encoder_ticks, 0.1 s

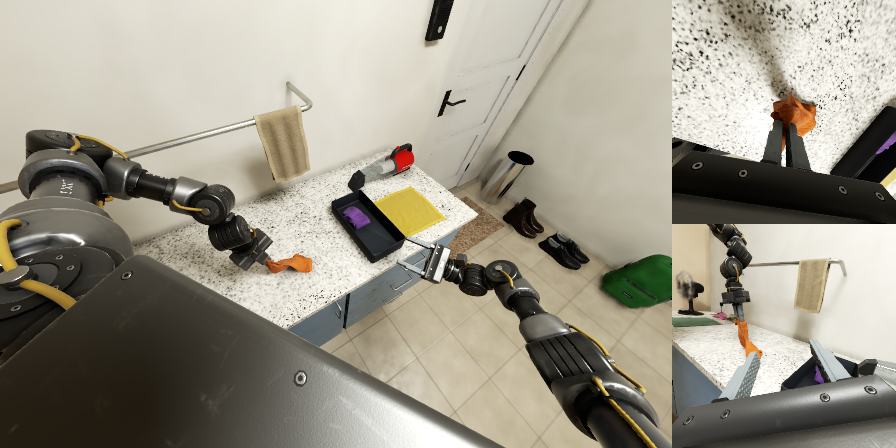R joints 42 14 -49 43 -63 49 157, 539 -10 439, 0 100 9, 93 -3 38, 70. L joints 76 70 -117 130 -49 -38 34, 344 389 402, 23 -2 -97, 94 -24 23, 7. Torso joints 939. Base. Head 25 52. Camera 119 32 1040, 56 26 -79, 42 -91 0
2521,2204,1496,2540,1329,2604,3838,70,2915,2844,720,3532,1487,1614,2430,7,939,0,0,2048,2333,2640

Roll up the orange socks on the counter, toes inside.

2520,2204,1498,2542,1329,2602,3838,70,2868,2869,716,3541,1550,1578,2373,4,939,0,0,2048,2332,2640
